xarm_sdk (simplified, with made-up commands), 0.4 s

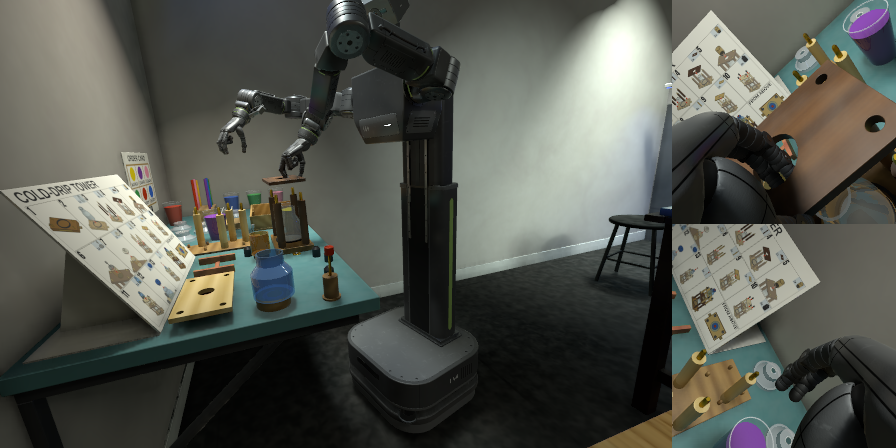R 532 -301 1057, 0 0 -100, 97 26 0, 57, tips 12 4 104, 20 74 105, 5 74 105, -9 34 55, -18 33 50. L 415 -71 960, 0 0 -100, -97 22 0, 24, tips 13 -21 104, 19 -58 105, 5 -58 105, -9 -36 47, -18 -35 43. Base. Camera 803 832 1032, -49 -84 -24, -85 52 -7
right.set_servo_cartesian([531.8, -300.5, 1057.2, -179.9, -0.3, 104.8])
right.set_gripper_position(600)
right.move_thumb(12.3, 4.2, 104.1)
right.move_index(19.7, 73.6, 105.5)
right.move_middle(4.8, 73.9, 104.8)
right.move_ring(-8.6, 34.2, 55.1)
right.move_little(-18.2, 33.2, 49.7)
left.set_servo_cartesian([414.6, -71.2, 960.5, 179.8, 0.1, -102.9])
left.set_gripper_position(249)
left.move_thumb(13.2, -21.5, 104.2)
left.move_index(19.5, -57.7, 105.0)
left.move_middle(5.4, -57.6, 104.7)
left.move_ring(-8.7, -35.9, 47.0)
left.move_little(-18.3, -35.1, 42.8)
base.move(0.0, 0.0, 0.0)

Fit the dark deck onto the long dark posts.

right.set_servo_cartesian([532.1, -300.8, 1056.9, -179.8, -0.2, 104.8])
right.move_thumb(12.6, 4.0, 104.1)
right.move_index(19.6, 73.8, 105.5)
right.move_middle(4.7, 73.9, 104.8)
right.move_ring(-8.7, 34.4, 55.2)
right.move_little(-17.5, 33.3, 49.0)
left.set_servo_cartesian([409.5, -68.7, 940.8, 179.8, 0.1, -104.4])
left.set_gripper_position(91)
left.move_thumb(15.6, -42.5, 98.0)
left.move_index(18.3, -46.6, 102.0)
left.move_middle(4.6, -47.6, 100.9)
left.move_ring(-9.0, -35.3, 46.8)
left.move_little(-18.0, -35.1, 42.7)
base.move(-0.3, -0.1, 0.0)
